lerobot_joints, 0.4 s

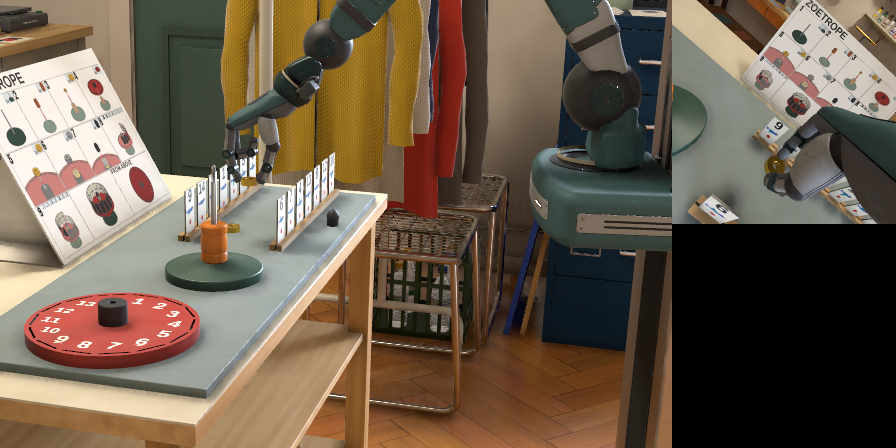R joints 2 21 119 3 8, 592 2 117, 1 8 -100, 99 -14 0, 12, tips 15 28 124, 15 65 125, 7 44 67. Torso joints 600. Camera 363 1689 541, 5 -96 -28, -100 -6 2
{"j1.pos": 2.0, "j2.pos": 20.8, "j3.pos": 118.6, "j4.pos": 3.2, "j5.pos": 7.9, "grip.pos": 12, "thumb_x.pos": 15.3, "thumb_y.pos": 28.2, "thumb_z.pos": 124.0, "index_x.pos": 15.3, "index_y.pos": 65.2, "index_z.pos": 124.9, "middle_x.pos": 6.7, "middle_y.pos": 44.4, "middle_z.pos": 66.7, "t1.pos": 600.1}

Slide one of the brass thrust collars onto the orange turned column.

{"j1.pos": -8.3, "j2.pos": 18.5, "j3.pos": 111.7, "j4.pos": 12.6, "j5.pos": 8.2, "grip.pos": 0, "thumb_x.pos": 16.5, "thumb_y.pos": 34.7, "thumb_z.pos": 122.5, "index_x.pos": 16.7, "index_y.pos": 57.8, "index_z.pos": 123.1, "middle_x.pos": 6.7, "middle_y.pos": 44.4, "middle_z.pos": 64.1, "t1.pos": 600.1}
